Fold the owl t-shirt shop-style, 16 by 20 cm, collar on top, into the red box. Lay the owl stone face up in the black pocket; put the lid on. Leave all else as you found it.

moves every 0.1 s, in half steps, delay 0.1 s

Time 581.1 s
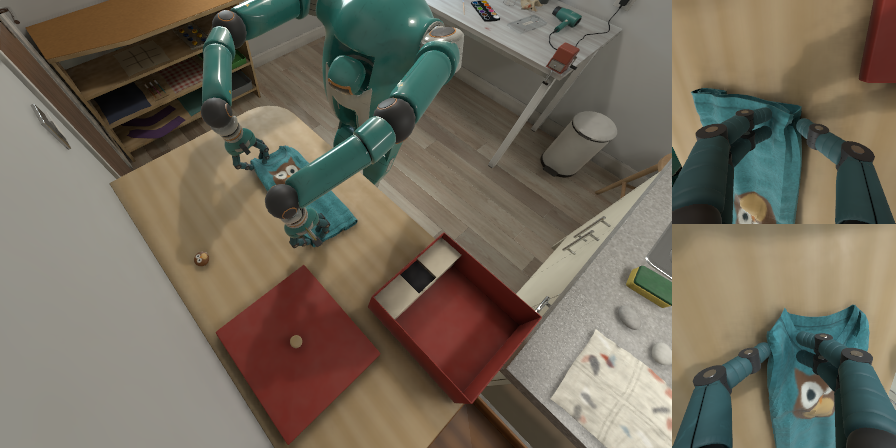C560 R441690416521597515579474556027t500477645i512521646m488521646e426624481 L488688350521597515422526444027t500523645i512479646m488479646e534618385

R499498498t500501500 L499496498503500501500
R499498498 L498498497t500499500
R497498499 L499498498
R497498499 L497496499
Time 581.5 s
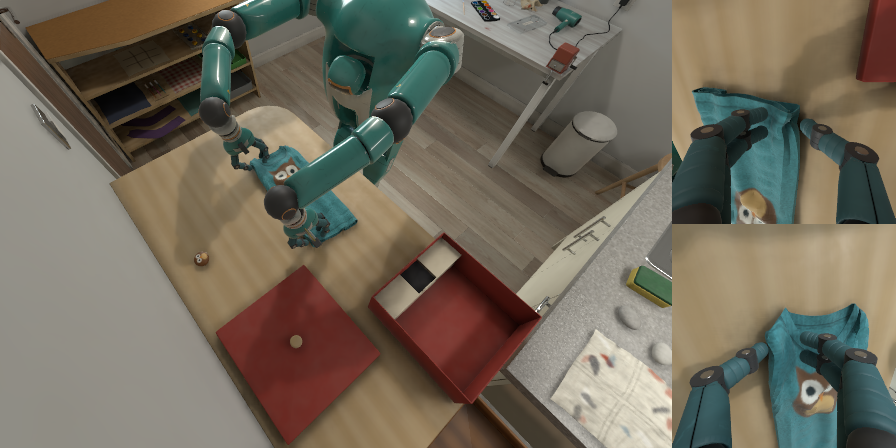C560 R440689415522597515579474556034t500474645i512525646m488525646e426624481 L487688350521596516421526444035t500527645i512474646m488475646e533619386

R497496499 L497496499
hold
hold
hold
R499492498499500503500 L499492498497500502500
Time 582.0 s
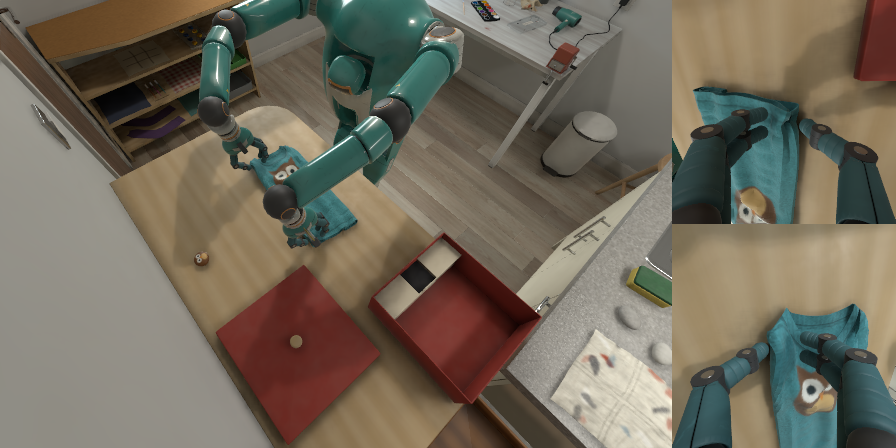C560 R440689415522597515579474556034t500474645i512525646m488525646e426623481 L487687350521596516421526444035t500526645i512474646m488475646e532619386

R499482498498500504500 L498482497496500505500
R499476498497500507500 L499474498496500505500
R500476500495500508500 L499474498494502506500
R502474499495498508500 L499472498495502508500
